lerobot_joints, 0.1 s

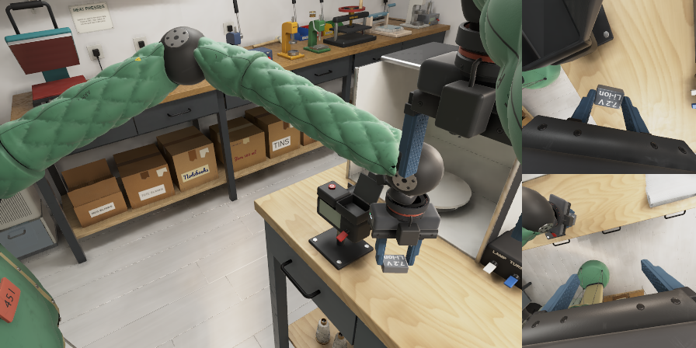R joints 150 60 -125 105 -59 102 -141, 646 -418 394, 0 0 -100, 0 -100 0, 110. L joints 113 -4 -115 75 119 -72 124, 787 -272 84, 1 0 -100, 81 -58 0, 47. Torso joints 551. Camera 352 -556 605, 40 74 -55, 86 -51 -7
{"right_j1.pos": 150.1, "right_j2.pos": 59.7, "right_j3.pos": -125.0, "right_j4.pos": 104.8, "right_j5.pos": -59.3, "right_j6.pos": 101.6, "right_j7.pos": -140.7, "right_grip.pos": 100, "left_j1.pos": 112.5, "left_j2.pos": -3.9, "left_j3.pos": -114.9, "left_j4.pos": 74.8, "left_j5.pos": 119.2, "left_j6.pos": -72.1, "left_j7.pos": 123.6, "left_grip.pos": 43, "t1.pos": 551.1}

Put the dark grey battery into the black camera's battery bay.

{"right_j1.pos": 150.1, "right_j2.pos": 59.7, "right_j3.pos": -125.0, "right_j4.pos": 104.8, "right_j5.pos": -59.3, "right_j6.pos": 101.6, "right_j7.pos": -140.7, "right_grip.pos": 100, "left_j1.pos": 113.6, "left_j2.pos": -2.8, "left_j3.pos": -112.4, "left_j4.pos": 74.9, "left_j5.pos": 119.2, "left_j6.pos": -74.9, "left_j7.pos": 114.0, "left_grip.pos": 37, "t1.pos": 551.5}
